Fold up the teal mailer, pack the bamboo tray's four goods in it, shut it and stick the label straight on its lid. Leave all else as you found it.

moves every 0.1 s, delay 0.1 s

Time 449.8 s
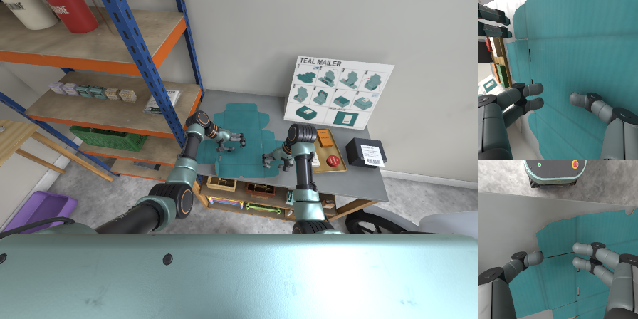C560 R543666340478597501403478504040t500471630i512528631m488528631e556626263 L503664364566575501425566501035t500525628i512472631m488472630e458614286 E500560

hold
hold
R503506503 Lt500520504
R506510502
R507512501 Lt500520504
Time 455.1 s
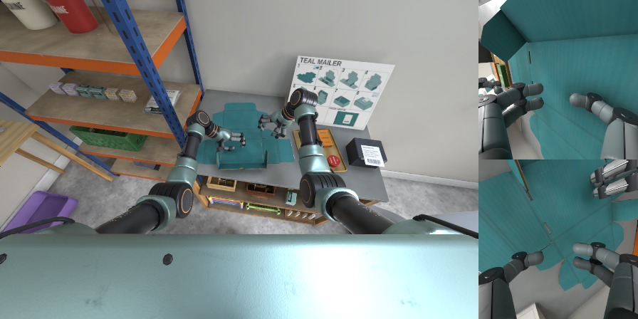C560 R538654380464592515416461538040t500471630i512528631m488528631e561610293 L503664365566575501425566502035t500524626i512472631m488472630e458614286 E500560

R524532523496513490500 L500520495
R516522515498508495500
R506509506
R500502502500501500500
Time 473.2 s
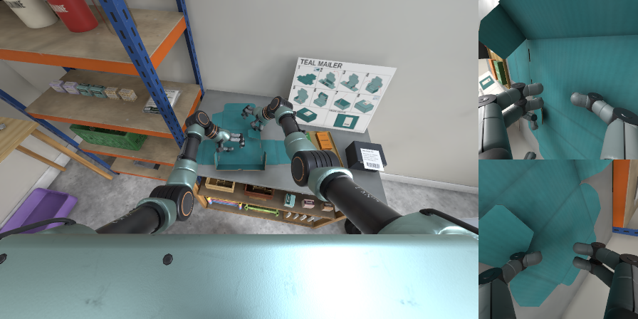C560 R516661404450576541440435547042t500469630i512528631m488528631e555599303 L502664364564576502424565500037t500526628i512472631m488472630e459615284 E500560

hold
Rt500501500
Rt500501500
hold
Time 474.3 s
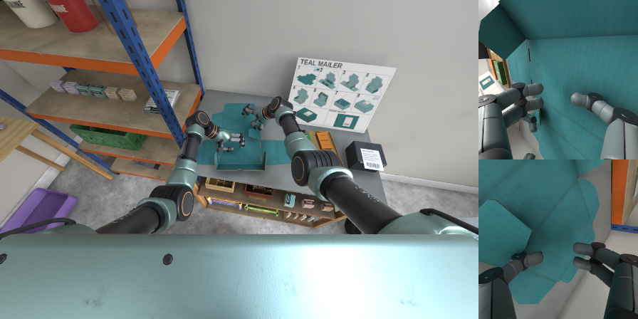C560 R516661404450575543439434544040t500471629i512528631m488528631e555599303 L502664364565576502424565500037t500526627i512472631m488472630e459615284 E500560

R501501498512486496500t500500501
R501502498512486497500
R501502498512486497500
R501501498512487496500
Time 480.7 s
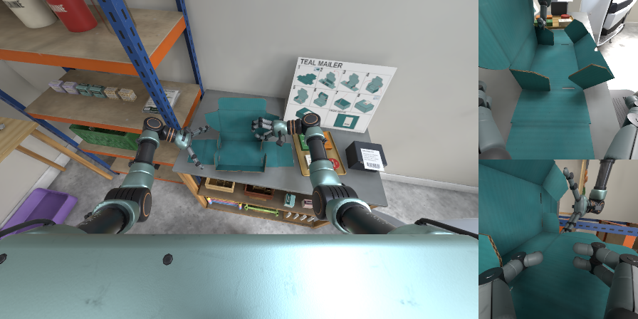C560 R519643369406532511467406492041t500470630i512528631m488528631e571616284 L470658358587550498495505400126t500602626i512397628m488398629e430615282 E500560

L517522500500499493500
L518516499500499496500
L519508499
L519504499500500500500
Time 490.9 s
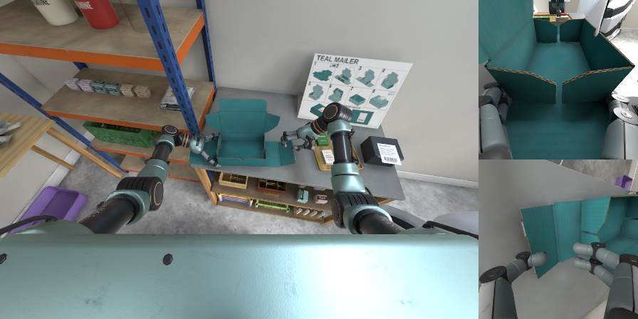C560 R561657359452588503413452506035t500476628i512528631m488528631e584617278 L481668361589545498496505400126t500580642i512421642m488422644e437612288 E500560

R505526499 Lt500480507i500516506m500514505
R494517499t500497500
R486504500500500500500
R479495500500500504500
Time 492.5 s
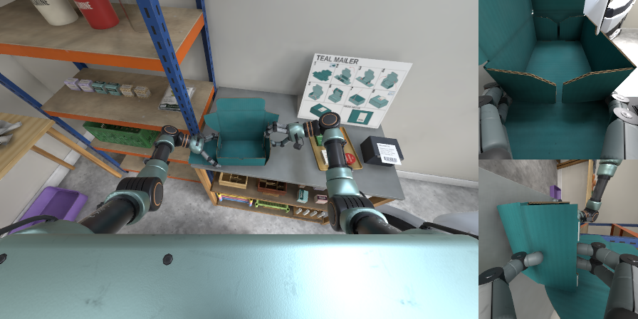C560 R532641359410544506457410503041t500471630i512528631m488529631e580619276 L481668361589545499496505400126t500581642i512421642m488422644e437612288 E500560

R531498498500500504500
R548504498501500507500t500502500i500497499m500500499
R552509498501500508500t500499500i500499500m500499500
R551515498501500509500
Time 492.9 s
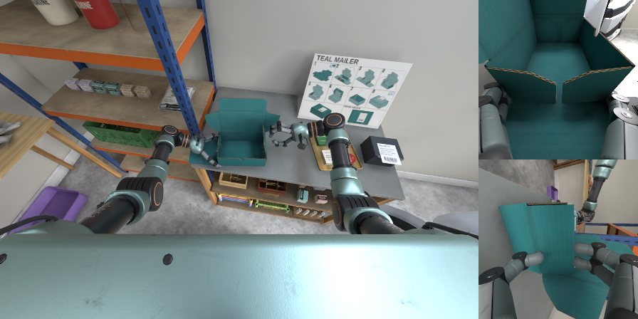C560 R540641359408539506461408502040t500472630i512528631m488529631e586617276 L482668361589545499496505400126t500581642i512421642m488422644e437612288 E500560

R546520498501500509500t500499500 Lt500480507i500518506m500513504
R533528498500500504500
R521531498500500498500
R508520498
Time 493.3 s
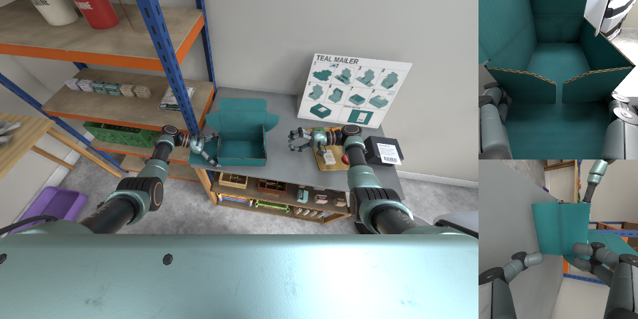C560 R559650359404528506472404502040t500471630i512528631m488528631e594611282 L481668361589545499496505400126t500581642i512421642m488422644e436612288 E500560

R502507499
hold
hold
R483498500499500497500
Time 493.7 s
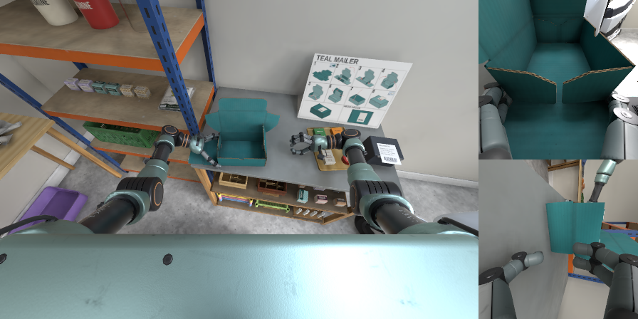C560 R562656358405530506470405501040t500471630i512528631m488528631e594609285 L481668361589545498496505400126t500581642i512421642m488422644e437612288 E500560

R466498501499500495500
R459498501500500495500
R460497501500500494500
R464495501499499487500
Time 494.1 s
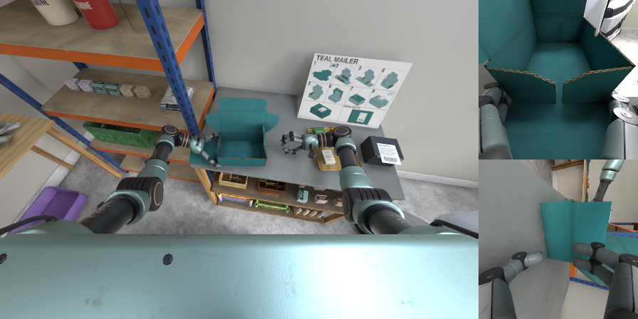C560 R550655359407536506464407502040t500471630i512528631m488528631e589614280 L482668361589545498496505400126t500581642i512421642m488422644e437612288 E500560

R469494501498499480500 Li500519507
R473494501499499475500
R474496501499498472500
R477501502499498471500i500501500
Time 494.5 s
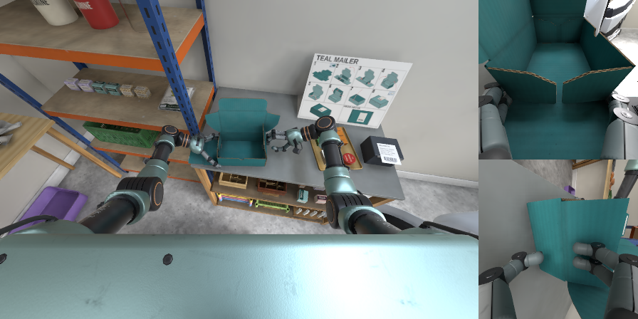C560 R536654360420559504441420503039t500471630i512527631m488528631e578618278 L482668361589545498496505400126t500581642i512421642m488422644e437612288 E500560

R479507503499498472500
R485515504498499475500i500503502m500502501
R491521506499499479500m500502501
R496527505499499486500i500502501
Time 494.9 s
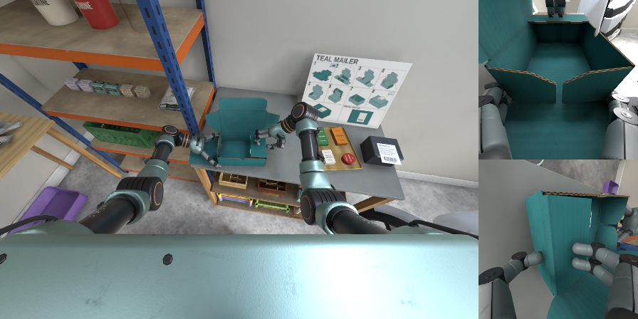C560 R529657361449586502414449502040t500471630i512528630m488527630e561617282 L482668361589545499496505400126t500581642i512421642m488422644e437612288 E500560

R498528503499500492500
R499519500499500496500
R499508499t500502500
Ri500499500
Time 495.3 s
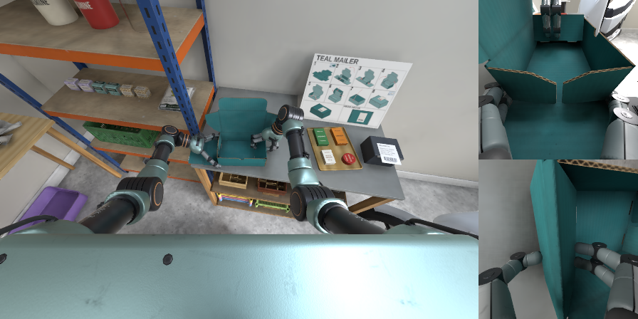C560 R529666363463593501407463503043t500469630i512530631m488529631e555616283 L482668361589545499496505400126t500581642i512421643m488423644e437612288 E500560

Rt500503500
Rt500504499i500498499m500498499
R501502498t500509498i500493498m500494498
R502503498t500513495i500489496m500489496
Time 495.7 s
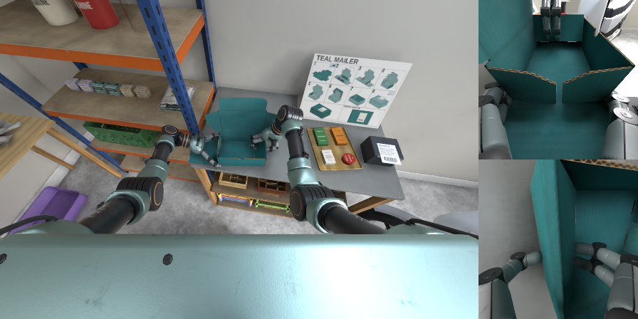C560 R529667363463593501407463503042t500470630i512529631m488529631e555616283 L482668361589545499496505400126t500581642i512421643m488423644e437612288 E500560

R503503499t500514494i500489496m500489496
R502502499t500513495i500491497m500490497
R501500499t500511496i500494498
R501498498t500510497i500495499m500494499
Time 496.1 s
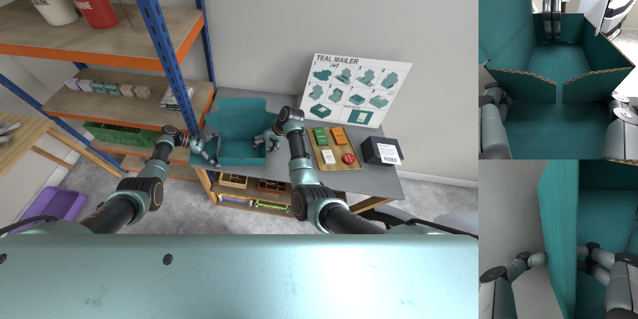C560 R530668363463593501407463503026t500478627i512520628m488520628e556616283 L481668361589545499496505400126t500581642i512421643m488423644e437612287 E500560

R501497498t500510497i500494499m500493499
R502497499t500510497i500492498m500491498
R502497499500500503500t500511496i500491497m500490497
R503496499501500505500t500511495i500490496m500490496
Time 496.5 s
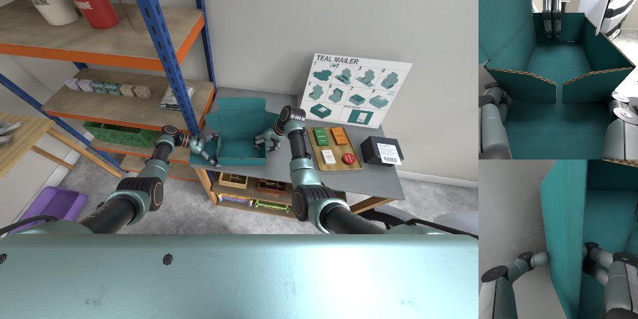C560 R531667363463593501407463502022t500481628i512520630m488520630e557616283 L482668361589545499496505400126t500581642i512421643m488423644e437612287 E500560

R503495499501500506500t500511495i500490496m500489495
R502495499500500507500
R501496500500500506500t500510496i500489495m500488494
R501496500500500506500
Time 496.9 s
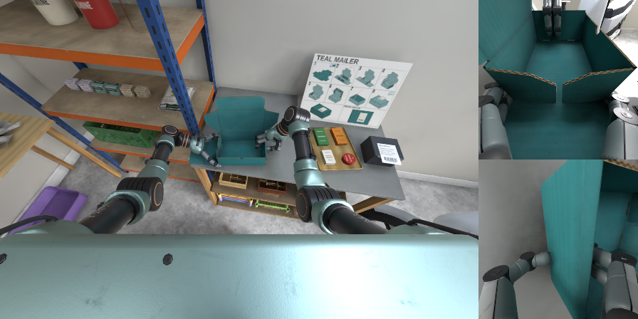C560 R532665363456590501410456502020t500482627i512519631m488520631e560617282 L482668361589545499496505400126t500581642i512421643m488423644e437612287 E500560

hold
hold
hold
R499501500500500497500t500505499i500494497m500493497
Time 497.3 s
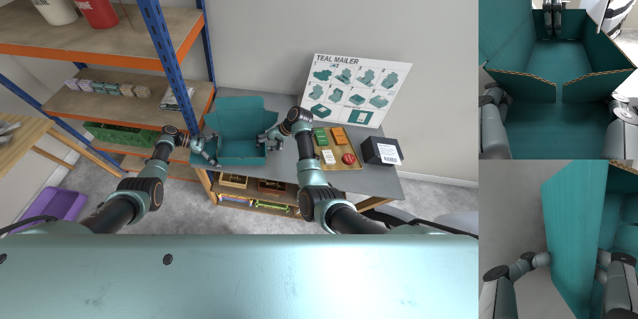C560 R532665363452588501412452502020t500483627i512520632m488520631e562616283 L482668361589545499496505400126t500581642i512421643m488423644e437612287 E500560

R497503500500500493500t500501500i500499500m500499500
R496504499500500491500t500499500i500501500m500501500
R496504499500500491500
R496505499500500491500i500501500m500501500
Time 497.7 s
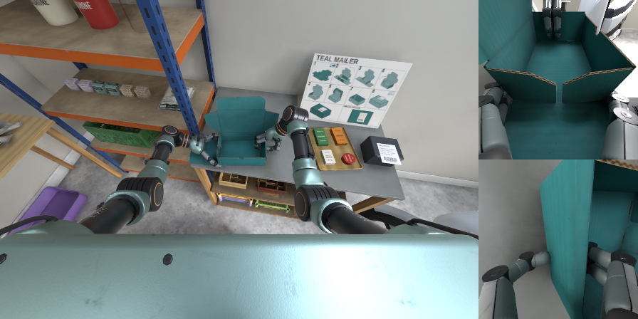C560 R531666363461592501408461502022t500480628i512520632m488520632e557616283 L482668361589545499496505400126t500581642i512421643m488423644e437612287 E500560

R496505498500500491500
R497503498499500494500t500503498
hold
Rt500504498
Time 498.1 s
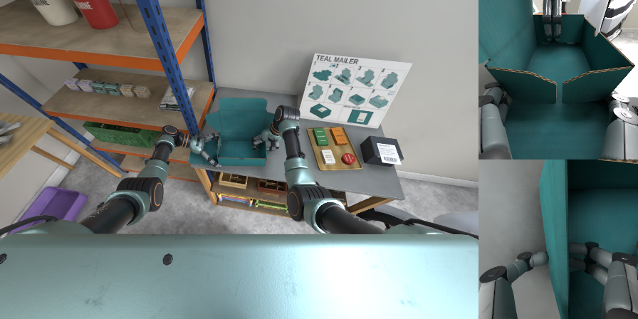C560 R531668363472596501404472502025t500479628i512521632m488521632e553615283 L482668361589545499496505400126t500581642i512421643m488423644e437612287 E500560

R498501498500500500500t500505498
hold
Rt500502501i500497498m500497498
R498501498t500506499i500492496m500493496
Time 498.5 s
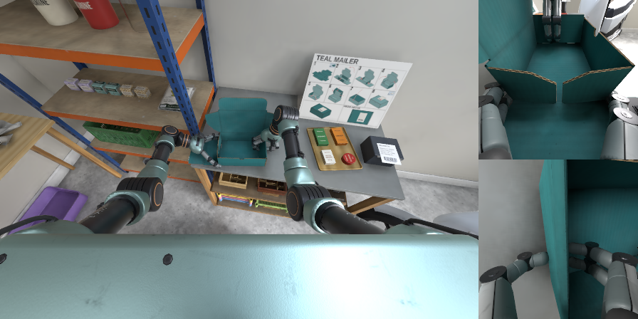C560 R531668363473596501404473502025t500479627i512521632m488521632e552615283 L482668361589545499496505400126t500581642i512421643m488423644e437612287 E500560

R499501498t500510496i500489494m500489494 Lt500481507i500520507m500512505
R500502498499500499500t500513495i500489495m500489495
Rm500491497
R499501498t500512495i500492497
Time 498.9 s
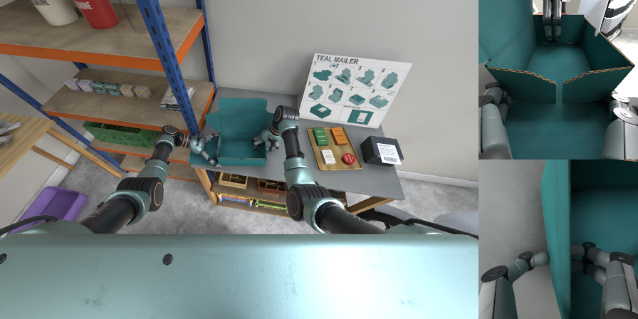C560 R531668363473596501404473502019t500481627i512516629m488516629e552615283 L482668361589545499496505400126t500581642i512422643m488423644e437612287 E500560

R499501498
R500500498500500504500
R500499498500500509500
R501498499500500512500t500513494i500490496m500490496
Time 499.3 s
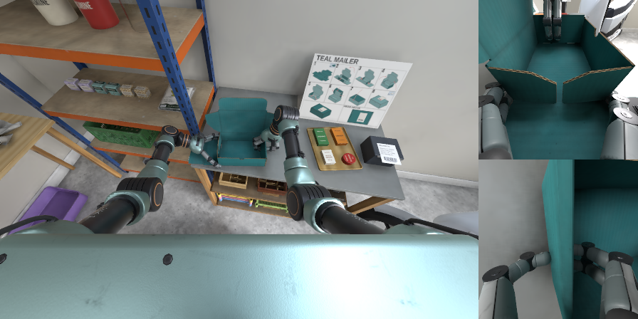C560 R532668363472596501404472502017t500482627i512516630m488516630e553615283 L482668361589545499496505400126t500581642i512422643m488423644e437612287 E500560

R501497499500500512500
R501496499501500511500
R501496499501500511500t500511495i500488493
hold
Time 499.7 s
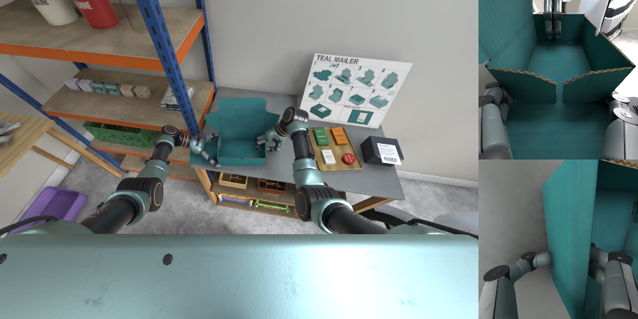C560 R532667363457590501410457502016t500484627i512517632m488517632e559616283 L481668361589545499496505400126t500581642i512422643m488423644e437612287 E500560

R500498499500500503500t500510496m500487493
hold
hold
B500499500
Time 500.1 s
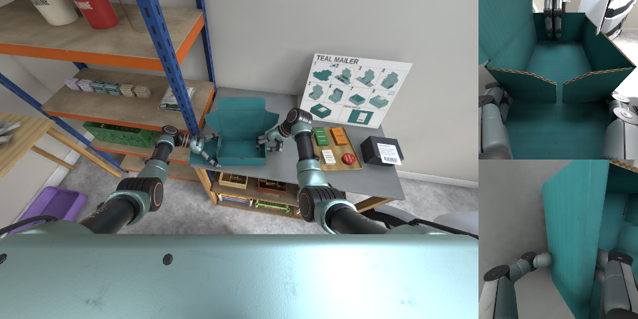C560 R532667363452588501412452502016t500484626i512517632m488517632e562617282 L482668361589545499496505400126t500581642i512422643m488423644e437612287 E500560

Lm500511503 B500491500
B501476500
B502461500
R506499500 B503450500
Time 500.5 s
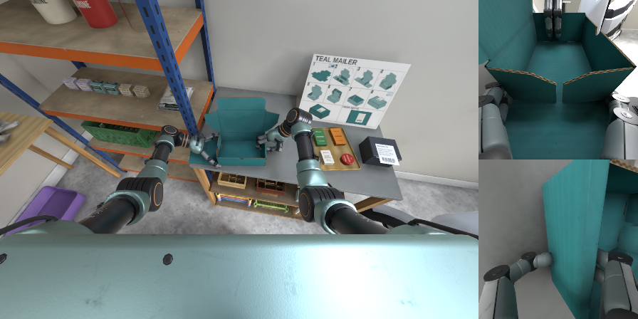C560 R533667363453588501412453502016t500484626i512517632m488517632e564617283 L483668361590544499496505400126t500581642i512422643m488423644e439612287 E500560

R506499500500500503500 Lt500483507i500516506m500508504 B502446500
Rt500509498i500487492m500487492 Lt500486506i500513505m500507503 B502451500
Lt500487505i500511504m500506503 B502462500
Lt500481507i500517506m500511504 B501477501
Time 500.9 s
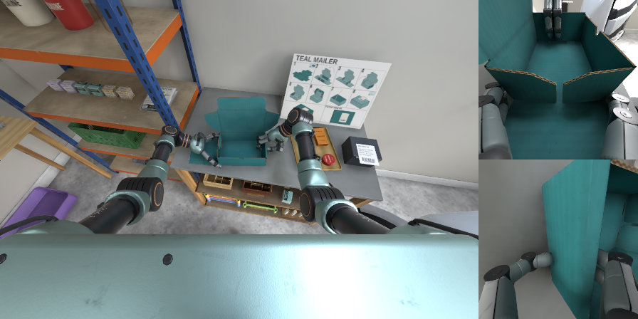C560 R531667363451587501413451502016t500484626i512517632m488517632e560617282 L481668360589545499496505400126t500582642i512422643m488423644e435612287 E500560

Lt500480507i500518506m500512504
Lt500478508i500521507m500514505
hold
hold
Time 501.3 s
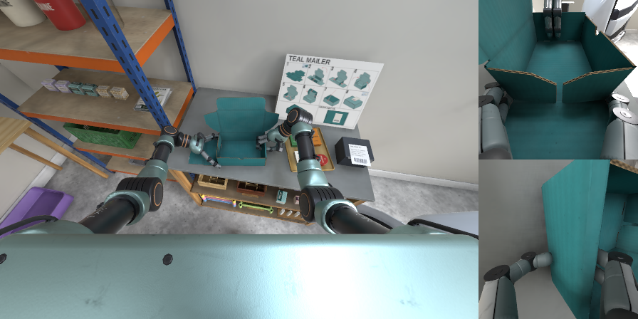C560 R532667363452587501413452502016t500484626i512517632m488517632e561617282 L481668360589545499496505400126t500581642i512422643m488423644e436612287 E500560

hold
hold
hold
hold
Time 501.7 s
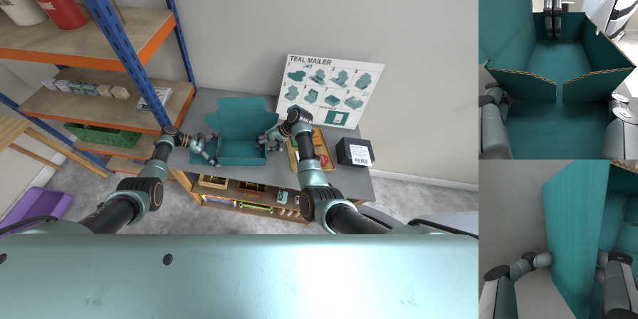C560 R532667363452587501413452502016t500484626i512517632m488517632e562617282 L481668361589545499496505400126t500581642i512422643m488423644e437612287 E500560

R500497499508500501500 L500499499
R500495498515499502500t500506500i500489493m500489493
R500495497519499503500t500505501i500490493m500490493
R500495498519499503500t500504501m500491494 Lt500481507i500518506m500509503
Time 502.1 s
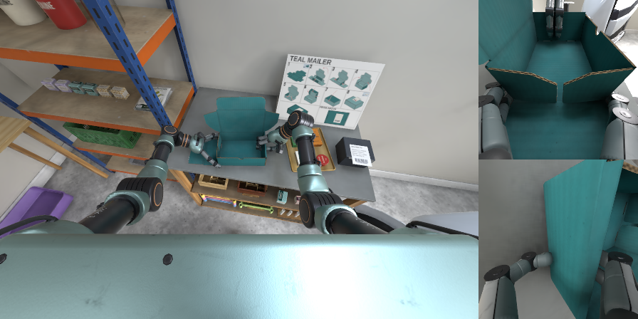C560 R532666363451587510413451496016t500484626i512517632m488517632e562620277 L481667360589545499496505400126t500582642i512422643m488423644e437612287 E500560

R500495498519499503500i500491494m500492494 Lt500485506i500512505m500505502
R499495498519499503500t500504500 Lt500487506i500508504m500503502
R499495498519499502500i500492494m500493495 Lt500480507i500515505m500510504
R499496498518499502500 Lt500477508i500519506m500513505
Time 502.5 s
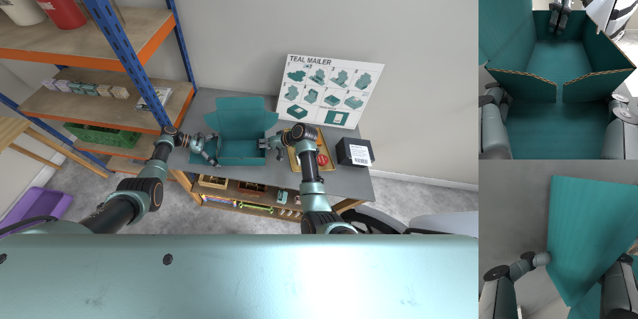C560 R532664363448579532414452482018t500482628i512517632m488516632e563625264 L481667360589545499496505400126t500582642i512421643m488422644e437612287 E500560

R500499498517499502500t500505499i500492495m500494496 Lt500476508i500521507m500515505
R500504498515499502500m500495496
R500515498509499502500i500493495 Lt500476508
R500523499
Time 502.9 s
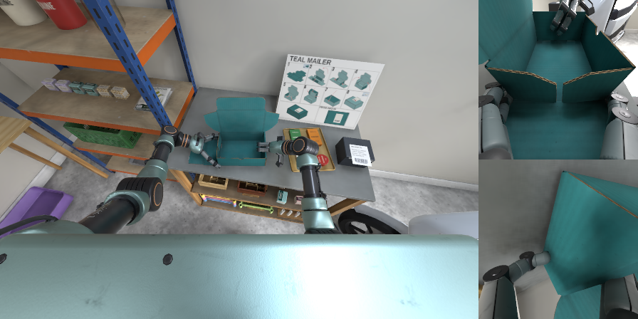C560 R532664363447568550415457470019t500481629i512517632m488516631e563628254 L481667361589545498496506400126t500581642i512422643m488423644e437612287 E500560

R500519499i500493496m500497498
R500517498t500506498m500496498
R500508498i500493498
R500500497
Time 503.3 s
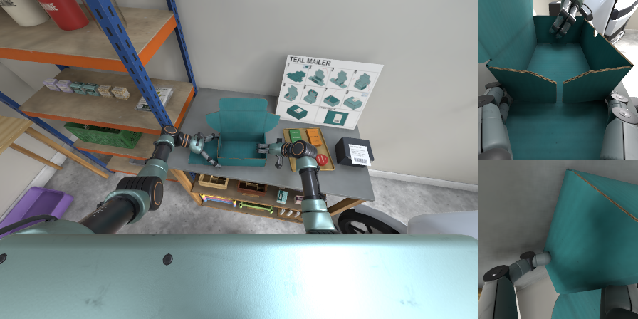C560 R532666365447567552415456469018t500482628i512518630m488515630e564628256 L481668361589545499496505400126t500581642i512422643m488423644e437612289 E500560

R500498498
hold
R499499498
hold
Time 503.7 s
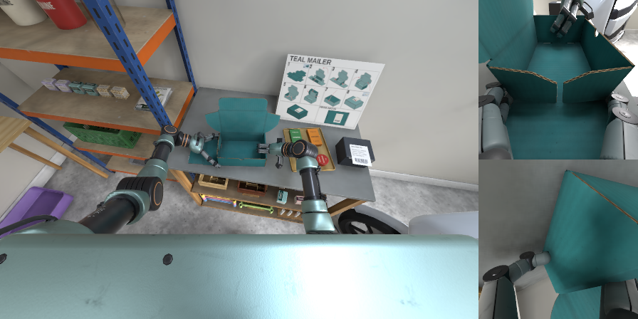C560 R532665363447567551415457469018t500481629i512517631m488515630e563628254 L481667361589545498496505400126t500581642i512422643m488423645e437612288 E500560

R499499498
R500496497 Lt500477508m500512504
R500492496501500501500
R499490496
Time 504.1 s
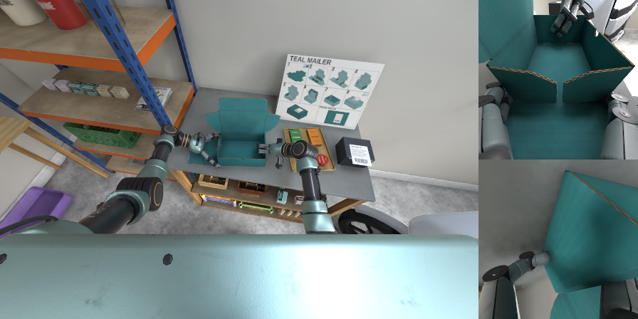C560 R532665363447567552415457469018t500481629i512517631m488515630e564628253 L481667361589545498495505400126t500582642i512422643m488423645e437612287 E500560

R499490497501500501500
R500493497
R500499498
R500518499
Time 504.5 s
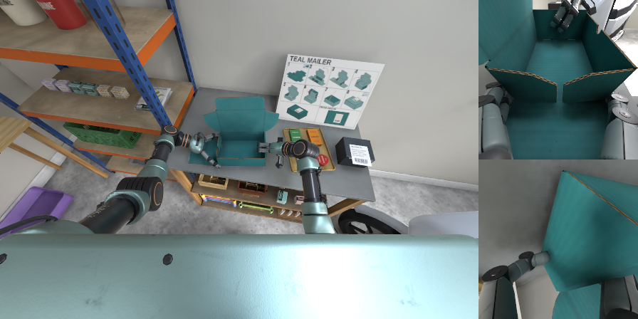C560 R532662362448567553415457470019t500480630i512517631m488515631e563628252 L481667360589545498495506400126t500582642i512422643m488423645e437612287 E500560

R500534499
R500527498i500495497m500498499
R500522496m500497499
R500511497
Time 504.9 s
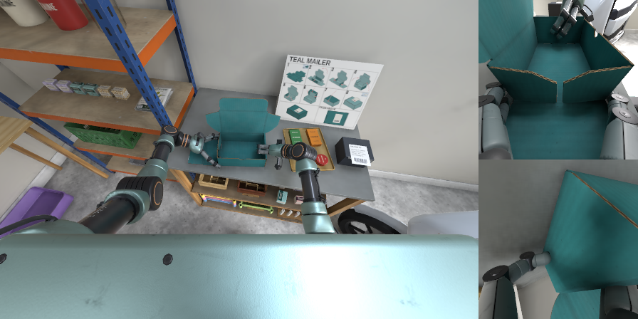C560 R532666364447566553415456470017t500482628i512517630m488514630e564628255 L481667362589545498496505400126t500582642i512422643m488423644e437612290 E500560

R500499497
R499497497
R499497498 Lt500482507i500513505m500505502
Lt500487506i500507503m500504502
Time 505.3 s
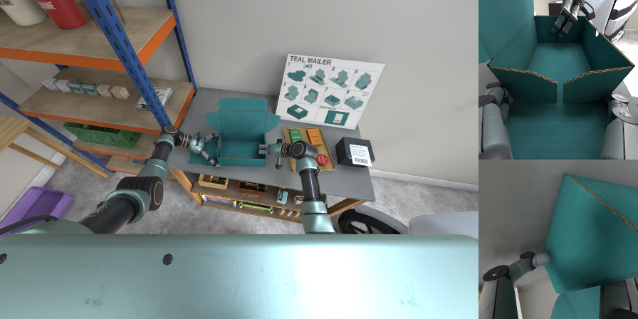C560 R532665362448568552415457471016t500482629i512515629m488514630e563628253 L481667361589545498495505400126t500582642i512423644m488424645e437612288 E500560

Lt500490504i500503501m500502501
R499500498502499500500t500505498i500498500m500499500 Li500504502m500504502
R499499498t500502499i500499500 Lt500496502i500502501m500502501
R498498498501499501500t500499500i500501500m500501500 Lt500501500i500501500m500500499
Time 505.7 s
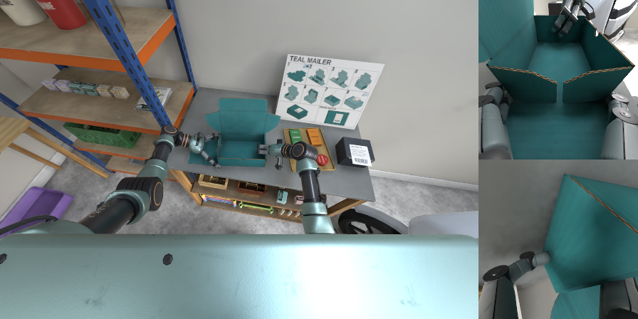C560 R532665362448567553415457470016t500481629i512515630m488513630e563628252 L481667360589545498495505400126t500582642i512421643m488422644e437612287 E500560

R498498498t500498500i500502500m500502500 Lt500502499i500499500m500499499
R498497498i500502499m500503499 Lt500502499i500498499m500497498
R499497497 Lt500501499i500499499m500496498
R499497498
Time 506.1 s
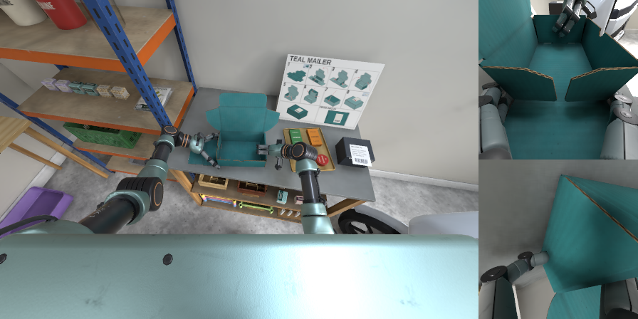C560 R531665362447567553415457469021t500478630i512518631m488515630e563628251 L481668361589545499496505400126t500587639i512417641m488422643e437612287 E500560

R499497498t500500499 Lm500497498
R499497499500501500500 Lt500499500m500499499
Rt500501499 Lm500501500
R500499499i500498498 Li500501500
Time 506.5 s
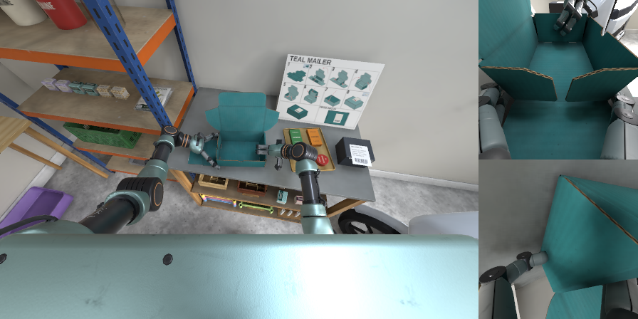C560 R531664361448567553415457470023t500477630i512519630m488517629e562628251 L481668360589545499496505400126t500588638i512417640m488418641e437612287 E500560

Lt500498501
Lt500495502i500498499m500498499
Rt500502499 Lt500492504i500500501m500500501
Ri500497498 Lt500490506i500504503m500503502
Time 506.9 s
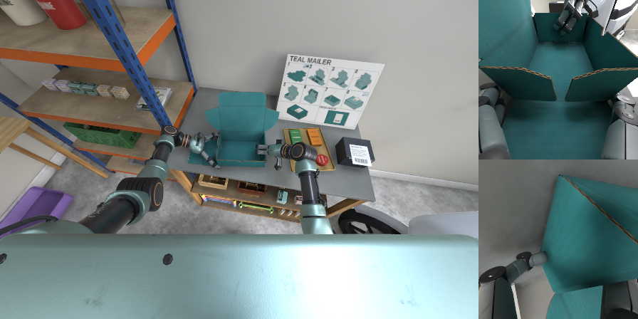C560 R531664361448567553415457470024t500477629i512519630m488517629e562628250 L481668361589545499496505400126t500586639i512416640m488419641e437612287 E500560

R500499498 Lt500489506i500510505m500507503
Rt500503499 Lt500491504m500505502
R500499498t500503500i500497499 Lt500493503i500507503
Lt500495502i500504502m500500501
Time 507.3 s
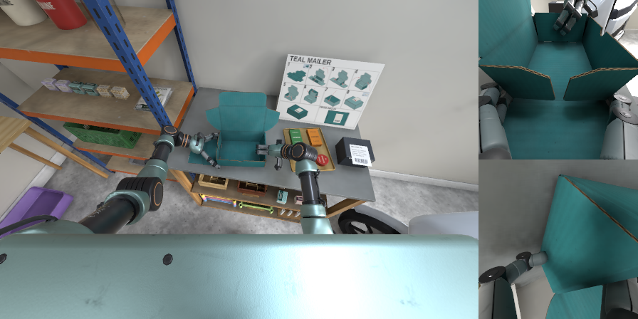C560 R531664361448567553415457470023t500477629i512518629m488517629e562628250 L481668360589545498495505400126t500583640i512416640m488421643e437612287 E500560

Rt500503500i500496499 Lt500497502i500503502m500499500
Lt500498501m500498499
Ri500500501m500496501 Lt500498501i500502501m500497498
R501499499t500502500i500501501 Lt500498501
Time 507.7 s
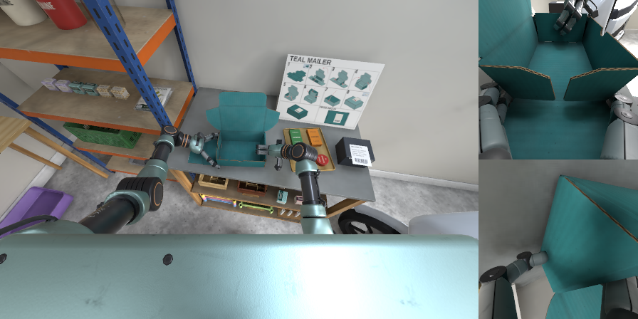C560 R531664361448567553415457470023t500477630i512518630m488517629e562628250 L481668361589545498496505400126t500585640i512416640m488420643e437612287 E500560

Li500502501
R501498500t500503499i500498499m500501500 Li500501501
R501498500t500506497i500496498m500499498
R502498500t500508496i500494497m500497497 Li500502501
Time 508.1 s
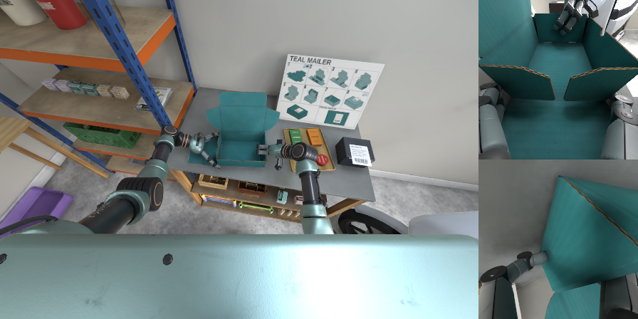C560 R531663361448567553415457470022t500478630i512519631m488515631e562628250 L481668361589545499496505400126t500585640i512415640m488418641e437612287 E500560

R502501500
R501505499t500506498m500495498 Li500502501
R500508499i500495498
R500510499 Lt500499501
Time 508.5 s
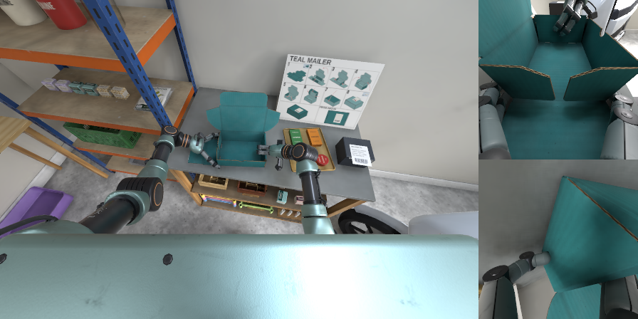C560 R532665361448567553415457470017t500481628i512517630m488514630e563628251 L481668361589545499496505400126t500585640i512415640m488418641e437612287 E500560

R500510498
Lm500499500
hold
hold
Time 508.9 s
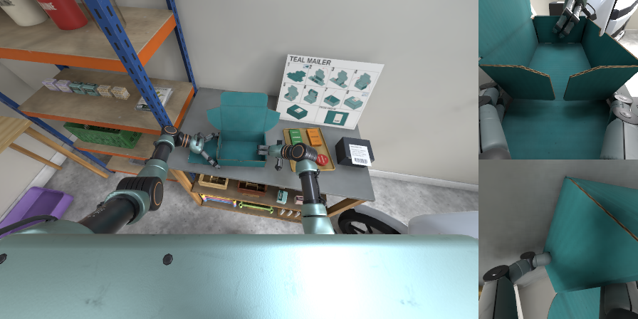C560 R532666362448567553414457471016t500483627i512516629m488514630e563628252 L481668361589545499496505400126t500585640i512415640m488417641e437612288 E500560

hold
Lt500495502i500507503m500504502
Lt500487506i500513506m500510505
Lt500479508i500520507m500517506
Lt500477509i500521508m500517506
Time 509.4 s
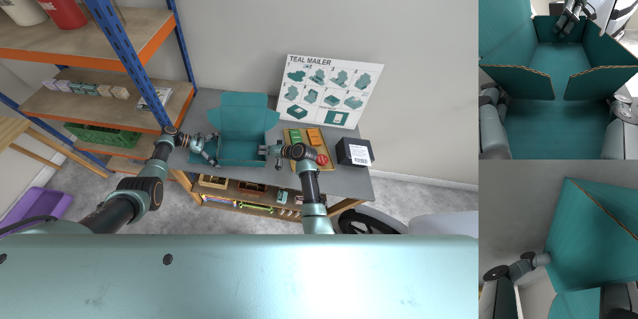C560 R532666362448567553414457471015t500483627i512516629m488514630e563628252 L481668361589545499496505400126t500583641i512416641m488421644e437612288 E500560

Lt500477508i500522508
hold
hold
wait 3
R499515498
